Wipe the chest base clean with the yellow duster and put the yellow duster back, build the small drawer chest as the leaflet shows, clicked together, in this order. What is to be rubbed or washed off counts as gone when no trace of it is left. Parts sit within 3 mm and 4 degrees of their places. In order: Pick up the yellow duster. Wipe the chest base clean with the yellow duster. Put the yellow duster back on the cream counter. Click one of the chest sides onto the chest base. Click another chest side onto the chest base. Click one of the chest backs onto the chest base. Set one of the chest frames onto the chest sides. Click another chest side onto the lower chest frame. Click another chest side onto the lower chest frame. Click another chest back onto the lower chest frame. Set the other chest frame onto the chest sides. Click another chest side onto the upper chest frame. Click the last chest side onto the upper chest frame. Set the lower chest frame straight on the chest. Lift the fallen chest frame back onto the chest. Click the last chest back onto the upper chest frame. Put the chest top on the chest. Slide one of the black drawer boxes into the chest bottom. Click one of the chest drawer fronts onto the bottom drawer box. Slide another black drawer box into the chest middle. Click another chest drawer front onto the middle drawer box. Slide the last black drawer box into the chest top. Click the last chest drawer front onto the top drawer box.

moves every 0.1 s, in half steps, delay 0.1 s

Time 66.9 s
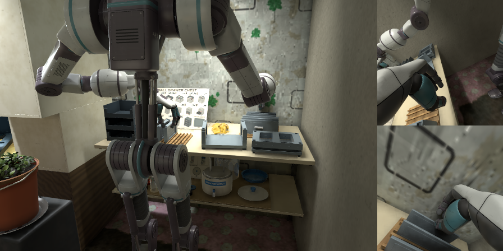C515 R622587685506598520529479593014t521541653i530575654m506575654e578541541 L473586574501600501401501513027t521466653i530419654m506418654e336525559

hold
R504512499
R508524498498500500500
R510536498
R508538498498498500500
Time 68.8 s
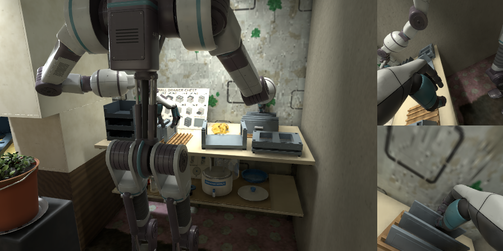C515 R624597684506598519529480594002t521546654i530569655m506568655e577540542 L473586574501600501401501513027t521466653i530419654m506418654e336525559

Rt503527489i499485493m501492495
Rt505536483i499478489m501488493
Rt505533484m501488494
Rt505533484i500478490
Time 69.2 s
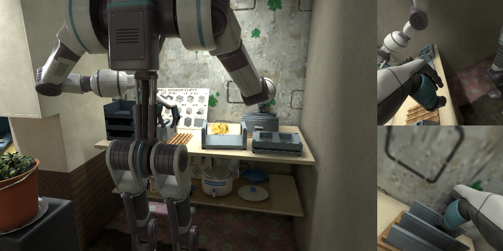C515 R624597684506598518529481594000t521549653i529568654m506568654e577540542 L473586574501600501401501513027t521466653i530419654m506418654e336525559

hold
hold
hold
R500486500
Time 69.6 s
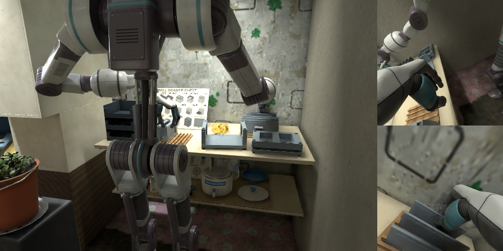C515 R624597684506598518529481594000t520549652i525568654m506568654e577540542 L473586574501600501401501513027t521466653i530419654m506418654e336525559

R500468500
R500440498
R495420495
R482402484
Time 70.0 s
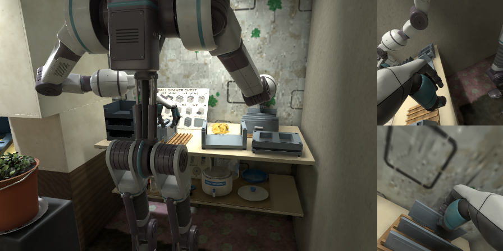C515 R624586684506598519529480594000t520549652i525568654m506568654e579540541 L473586574501600501401501513027t521466653i530419654m506418654e336525559

R464396472500498500500
R445404454500496500500
R429416442
R420434429498494500500
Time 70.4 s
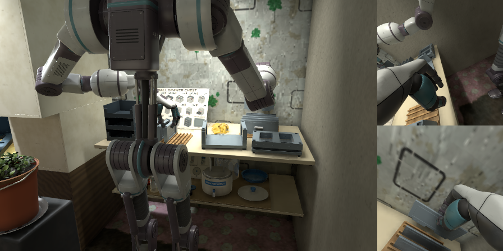C515 R613566675506598520527479594000t520549652i525568654m506568654e581547532 L473586574501600500401501513027t521466653i530419654m506418654e336525559

R414444423
R409458420499494502500t506533485i503477490
R407470418499492502500
R407480416496492501500
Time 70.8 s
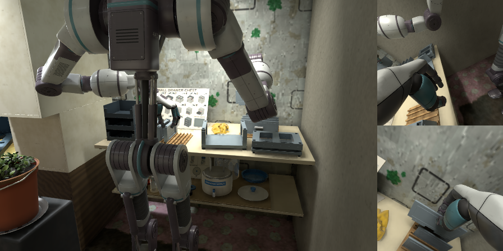C515 R594556659505598521523478595000t522548653i534566654m506568654e579556519 L473586574501600500401501513027t521466653i530419654m506418654e336525559

R404490415496492501500t503534484i495482492
R402504416499492502500i493485493m500487494
R403518417499494502500i494484492
R406536421496494501500i498480491
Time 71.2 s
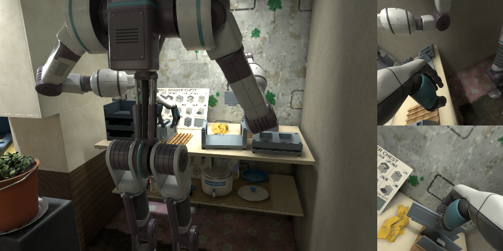C515 R574556641504598521519478596000t520549653i529567654m505568654e575565506 L473586574501600500401501513027t521466653i530419654m506418654e336525559

R409554428496492501500
R421578442498492500500
R433596455498494500500i493483492
R453604471499496502500
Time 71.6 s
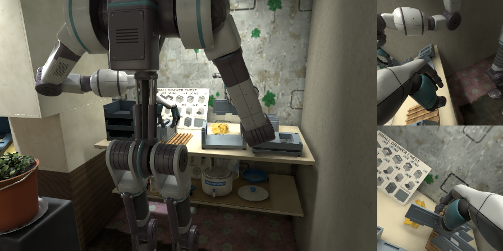C515 R557570629504598520514479597000t521548653i536565654m505569655e568573491 L473586574501600500401501513027t521466653i530419654m506418654e336525559

R469600485499496502500
R484584494500496500500t507534484i498481490
R493562496
R498538490500498500500
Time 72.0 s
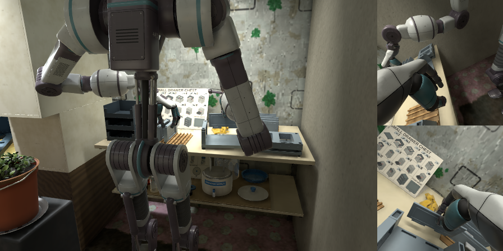C515 R553588627503598520512480597000t520548653i531566654m505568655e563577482 L473586574501600501401501513027t521466653i530419654m506418654e336525559

R498518486
hold
R499502496
hold
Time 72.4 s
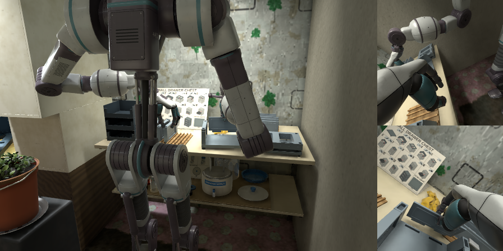C515 R553590625503598520511480597000t520548653i531567654m505568655e563577480 L473586574501600501401501513027t521466653i530419654m506418654e336525559

hold
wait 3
R500498500
Rt508534484i498480491m502487493
R500498500
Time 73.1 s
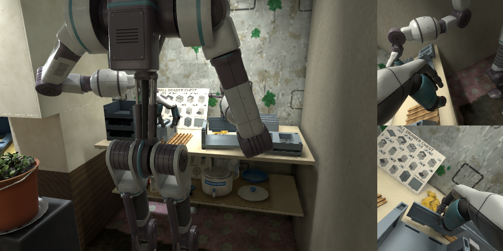C515 R553590625502598520511480597000t520548653i531567654m505568655e563577480 L473586574501600501401501513027t521466653i530419654m506418654e336525559

hold
hold
R498500500496502501500t506535484m500485492
R497500503492504500500
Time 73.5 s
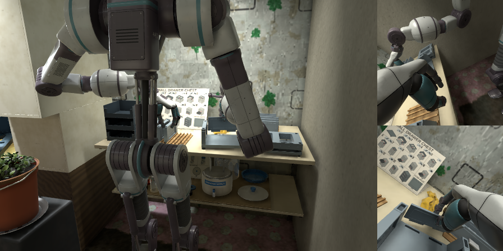C515 R553590625502598520511480597000t522547653i539563653m507569655e563577480 L473586574501600501401501513027t521466653i530419654m506418654e336525559

R495500505489506499500
R493502506487506499500t507535484i490482491
R495500503488506501500
R497500503492504500500
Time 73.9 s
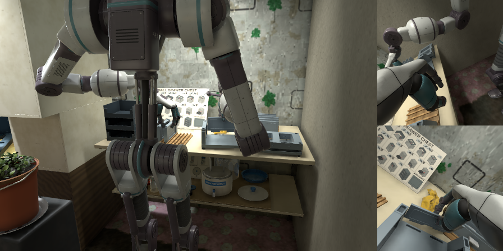C515 R552590625503599512515488598000t522548653i537564653m507569655e561577486 L473586574501600501401501513027t521466653i530419654m506418654e336525559

Rt509535483
hold
hold
hold
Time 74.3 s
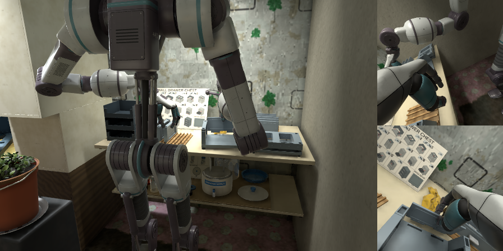C515 R551591625503599510516490598000t522548653i535565654m507569654e561577487 L473586574501600501401501513027t521466653i530419654m506418654e336525559

hold
R501498498498502500500
R502498493494504501500
R503498489495506503500
R502500485495506503500t510535483i494479489
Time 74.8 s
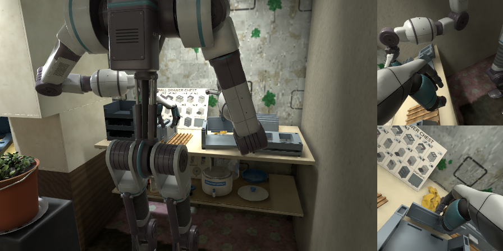C515 R552590624503600507518492598000t522548653i535566654m507569654e561577488 L473586574501600501401501513027t521466653i530419654m506418654e336525559

R499502482
R498502484
R499502490i498479490
hold
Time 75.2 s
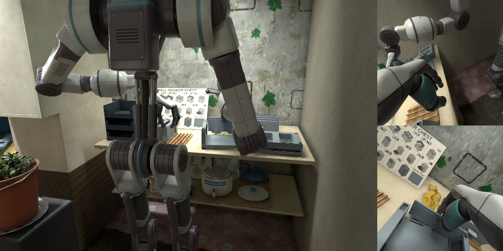C515 R552591621502600506521494598000t522548653i529567654m507566654e560577486 L473586574501600501401501513027t521466653i530419654m506418654e336525559

hold
Rt506536484i490477488m500488494
hold
hold
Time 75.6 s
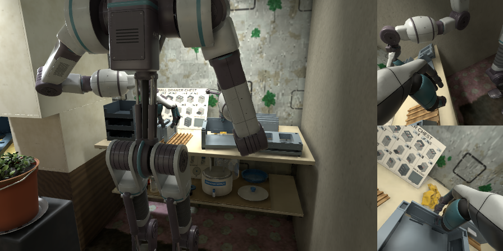C515 R552591621502600505521494598000t525547653i535566654m507567654e560577486 L473586574501600501401501513027t521466653i530419654m506418654e336525559

Rt507535483i496477489
hold
Ri498478490m500490494
R500498500502496500500t506535483i502480491m500492495
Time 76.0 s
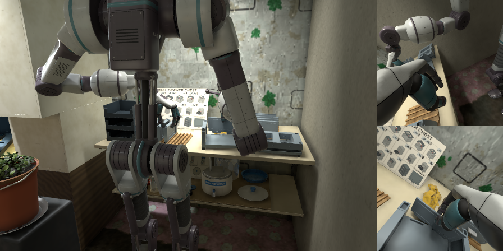C515 R552591621502600505521494598000t525548653i526568654m507563653e560577486 L473586574501600501401501513027t521466653i530419654m506418654e336525559

R500498498502492500500t504535484i500478490
R501498498502490500500t501535484i495476488
R501498498504488499500t502533484i502477490
R502498500504490499500
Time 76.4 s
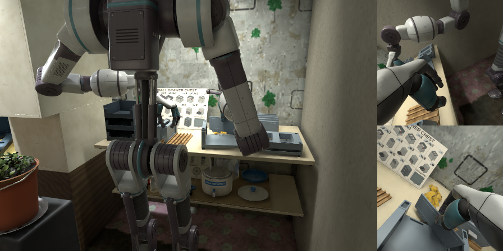C515 R552590621502600507515493599000t528550653i526570655m506563652e563577484 L473586574501600501401501513027t521466653i530419654m506418654e336525559

R502498500502494500500t500532485i500475489m501493497
Rt497533484i494474487m501491495
hold
Rt497532485i500476489m500494497
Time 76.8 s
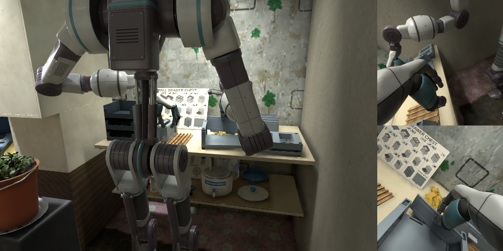C515 R552590621502600508511491599000t529550653i529569655m506563652e565576483 L473586574501600501401501513027t521466653i530419654m506418654e336525559

hold
hold
R500502500500494500500t496532485i500475489
R500502502500488498500
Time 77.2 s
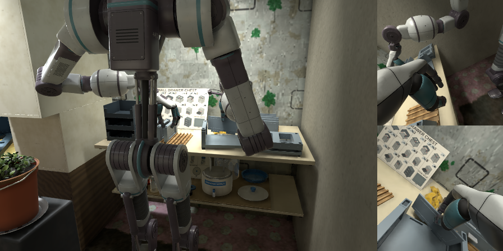C515 R552590621502600508511491599000t528550653i529569655m506563652e565576483 L473586574501600501401501513027t521466653i530419654m506418654e336525559

R503504503500480498500
R503506503497474497500t496532485
R503508503497474497500
R503504503500478498500t495532485
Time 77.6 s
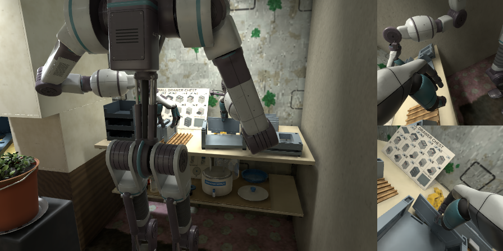C515 R552591621504600507495493600000t527550653i527569655m506563652e572573484 L473586574501600501401501513027t521466653i530419654m506418654e336525559

R500502502500484500500
R500502500500490500500t494532484
hold
R500500500500498500500
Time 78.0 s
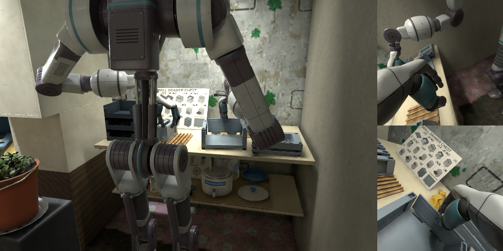C515 R552592622504600508485493599000t527550653i527570655m506564653e575571484 L473586574501600501401501513027t521466653i530419654m506418654e336525559

hold
Rt493532484i502475488
hold
hold
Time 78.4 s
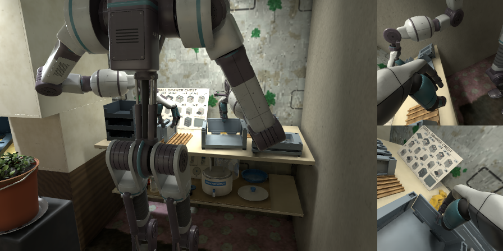C515 R552592622504600508484493599000t526550653i526569655m506564653e575571485 L473586574501600501401501513027t521466653i530419654m506418654e336525559

R500496498500498502500t492532484
R500494494502496501500
R500494494504496501500
R500498494502496501500
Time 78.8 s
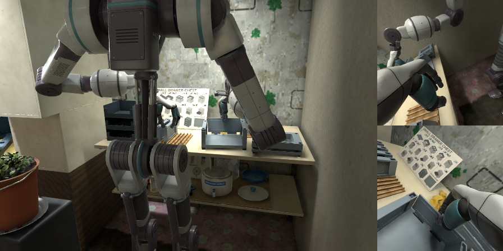C515 R552591621503600509483492598000t525550653i526569654m505565653e576571483 L473586574501600501401501513027t521466653i530419654m506418654e336525559

Rt491531484i503474488m501493497
hold
R500500500
hold
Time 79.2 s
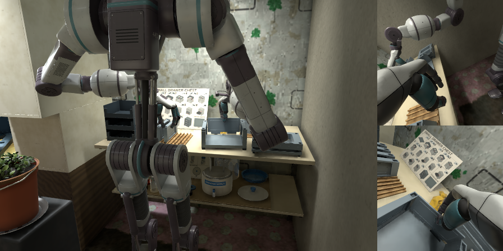C515 R552591620502600510481491598000t525550653i529569654m506566654e577571482 L473586574501600501401501513027t521466653i530419654m506418654e336525559

hold
R498502500502500501500
R499504502504500501500t490532484i500476489
R499506502507500502500
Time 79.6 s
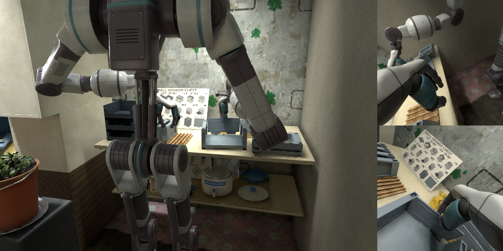C515 R552591621501599511481490598000t524549653i529569654m506567654e576571482 L473586574501600501401501513027t521466653i530419654m506418654e336525559

R497506505507500502500
R497510503507500502500
R498512500
R500512500t490531484i502475488m501490495
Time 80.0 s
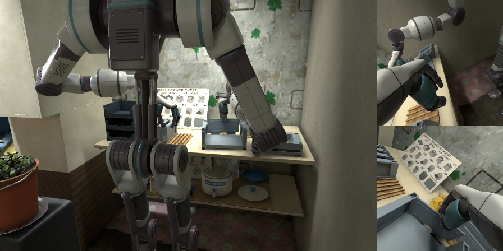C515 R552593621500599515482485597000t523550653i527569654m506567654e575572479 L473586574501600501401501513027t521466653i530419654m506418654e336525559

R500512500
R500518500
R498520499
R496524499
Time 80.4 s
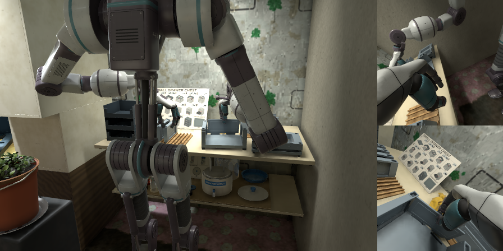C515 R552594622500599516482484597000t522550652i528568654m506568654e575572479 L473586574501600501401501513027t521466653i530419654m506418654e336525559

R496526499
R496530499t505532485i501477490m501488494
R496532499 L501500504
R494534500
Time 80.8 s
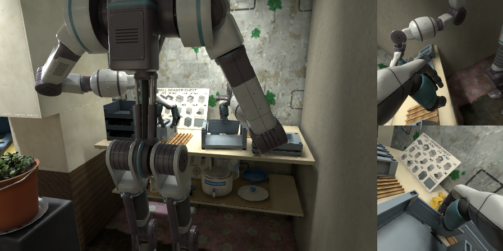C515 R553595621500599516482484597000t519550652i525568654m506569655e575572478 L473586574501600501401501513027t521466653i530419654m506418654e337525559

R492532500
hold
R489528499
hold
R489526499
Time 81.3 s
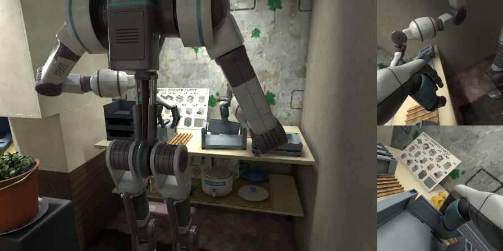C515 R553596622500599517482484597000t519550652i525569654m506569655e575572478 L473586574501600500401500513027t521466653i530419654m506418654e337525559

R492514500
R494500500498500499500
R494490500499504496500
R492482500499510490500
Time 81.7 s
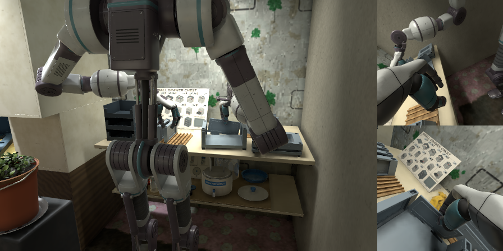C515 R553595621501599516483485597000t520550652i525569654m507568655e575572479 L473586574501600500401500513027t521466653i530419654m506418654e336525559

R489482499499518482500
R486488495500524477500
R486498493499522480500
R489500497498518482500
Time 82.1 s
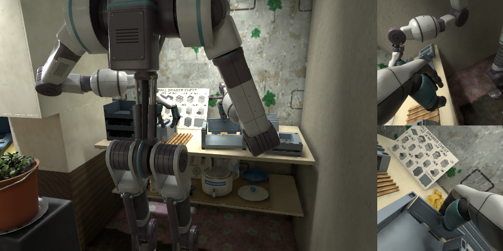C515 R551592621515598515495486599000t520550652i525569654m507568654e567576480 L473586574501600501401501513027t521466653i530419654m506418654e336525559

R493502498497514486500
R495504497498508490500
R498502499499504494500
hold
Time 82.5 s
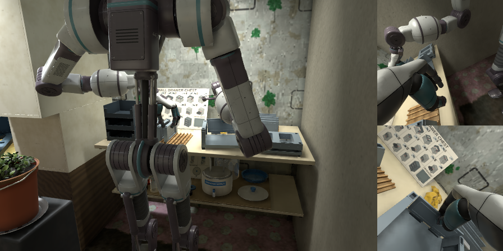C515 R550592620523597512501487599000t521550652i525569654m507568655e563577482 L473586574501600501401501513027t521466653i530419654m506418654e336525559

hold
hold
hold
R502502500494500501500
R502502500490502502500t504532485i504477490
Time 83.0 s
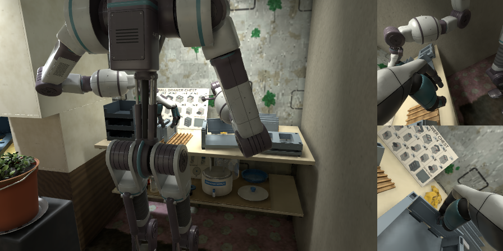C515 R550592620523597511501489599000t521550652i525569654m507568655e563577482 L473586574501600501401501513027t521466653i530419654m506418654e336525559

R502500501486502503500
R502502501483502504500
R502500501484502504500
R502500501490502502500
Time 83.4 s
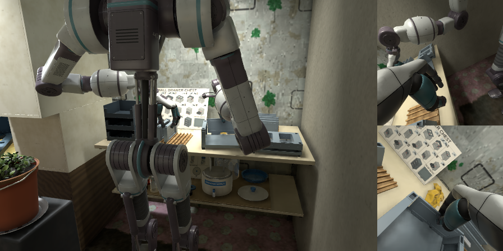C515 R550592620520598501503499600000t520550652i525569654m507568655e563576489 L473586574501600501401501513027t521466653i530419654m506418654e336525559

hold
R501500498498500500500
hold
hold
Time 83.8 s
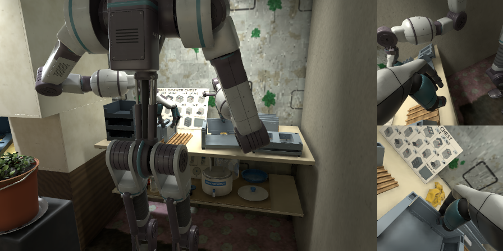C515 R550592620519598499503501600000t520550652i525569654m507568655e563576489 L473586574501600501401501513027t521466653i530419654m506418654e337525559

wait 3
R500502502499502502500
R501506504
R503508503499502502500
R502512500
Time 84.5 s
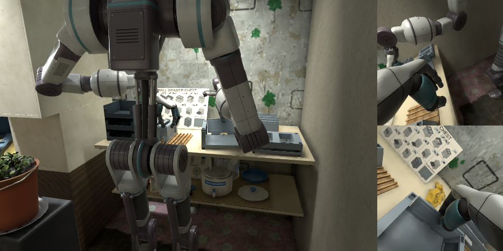C515 R550592621517598498504501600000t520550652i525569654m507568655e562576490 L473586574501600501401501513027t521466653i530419654m506418654e336525559

R500512500
R500512498
R500516498
R500522498
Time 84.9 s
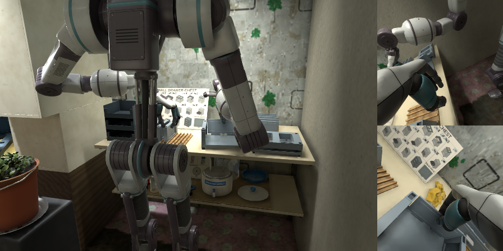C515 R551593621517599498504501600000t520550652i525569654m507568655e562576490 L473586574501600501401501513027t521466653i530419654m506418654e337525559

R500526498
R500530498
R499534496
R499538496
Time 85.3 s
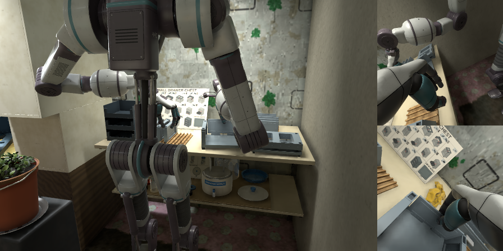C515 R551594621517599499504500600000t520550652i525569654m507569654e562576490 L473586574501600501401501513027t521466653i530419654m506418654e337525559

R499542496
R502502501500500500500 L503502503
hold
L501496506
